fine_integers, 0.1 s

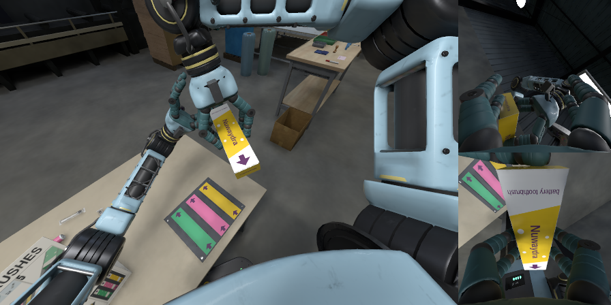R 358 -115 1331, -28 -24 -93, -3 -97 26, 46, tips 18 -31 131, 19 31 131, -19 31 131, -19 -31 131. L 487 -86 1357, -12 -68 72, 17 70 69, 101, tips 19 59 131, 19 -58 131, -19 -59 131, -19 59 131. Base. Head -20 50. Camera 126 -27 1566, 60 -22 -77, -34 -94 0
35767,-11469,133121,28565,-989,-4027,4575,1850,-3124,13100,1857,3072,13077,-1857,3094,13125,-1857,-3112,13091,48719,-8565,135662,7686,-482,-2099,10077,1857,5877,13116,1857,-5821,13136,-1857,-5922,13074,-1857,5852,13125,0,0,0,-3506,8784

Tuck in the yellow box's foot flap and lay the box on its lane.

35868,-11474,133107,28568,-993,-4008,3097,1857,-2208,12940,1957,1687,12796,-1757,1796,12885,-1857,-1697,12792,50185,-7929,135297,7672,-482,-2172,10110,1828,5873,13146,1857,-5847,13130,-1857,-5890,13083,-1857,5879,13119,-4,-4,0,-3488,8767
